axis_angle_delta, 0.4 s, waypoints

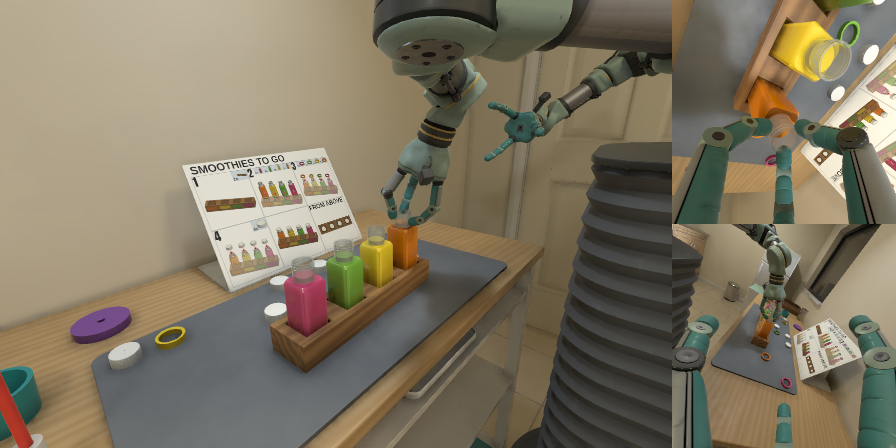R 424 -222 288, 15 99 -8, 99 -15 1, 142, tips 0 -82 147, 71 41 147, -71 41 147. L 480 212 162, 37 1 -93, 47 86 19, 28, tips 0 22 146, 20 -11 146, -19 -11 146. Base. Camera 168 748 346, 65 -70 -31, -74 -67 -5

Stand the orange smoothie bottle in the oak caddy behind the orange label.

right position: 0.0 -0.1 0.0; rotation: -0.53 -0.84 -0.06 0.1
left position: 0.0 0.0 -1.0; rotation: 0.08 -0.90 -0.42 0.1; gripper: 1.4; thumb: 0.0 -1.8 -0.8; index: -2.1 1.2 -1.1; middle: 2.0 1.2 -1.1
base: 0.1 -0.1 0.0
